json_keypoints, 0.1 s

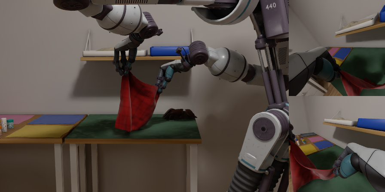R 528 -39 959, 26 42 -87, 94 -31 14, 0, tips 20 47 154, 31 63 155, 6 60 154. L 566 144 1053, 20 -7 -98, -98 -8 -19, 0, tips 20 -48 154, 31 -62 155, 6 -61 155. Base. Camera -784 1398 1202, 69 -71 -14, -72 -70 -1
{"right": {"points": [496.5, -88.8, 1063.0, 518.7, -35.8, 957.2, 537.6, -42.0, 959.9], "thumb": [20.2, 47.2, 153.8], "index": [30.5, 62.7, 155.0], "middle": [6.2, 59.7, 154.0]}, "left": {"points": [542.3, 151.3, 1170.2, 556.5, 142.7, 1050.9, 576.0, 144.3, 1054.8], "thumb": [20.0, -48.1, 153.6], "index": [30.8, -61.7, 154.7], "middle": [5.9, -61.0, 154.6]}, "base": [0.0, 0.0, 0.000]}

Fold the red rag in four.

{"right": {"points": [496.7, -78.5, 1092.8, 520.4, -38.0, 981.9, 539.2, -43.7, 985.7], "thumb": [23.0, 67.5, 146.5], "index": [29.0, 48.7, 149.5], "middle": [6.7, 54.2, 150.9]}, "left": {"points": [538.5, 161.7, 1170.3, 556.5, 150.6, 1051.7, 575.9, 151.1, 1056.3], "thumb": [23.1, -68.0, 146.4], "index": [29.0, -48.1, 149.2], "middle": [6.6, -54.0, 151.0]}, "base": [0.0, 0.1, 0.000]}
